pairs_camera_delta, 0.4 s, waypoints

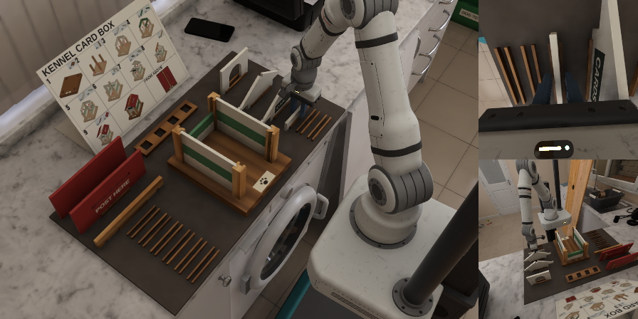R 179 -148 1560, -1 59 81, -80 -49 34, 22. Base. Camera 1213, 0 -59 -81

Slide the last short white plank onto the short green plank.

position x=+0 y=+0 z=+0 grip=-22 | base forward=+0 left=+0 turn_left=+0.0
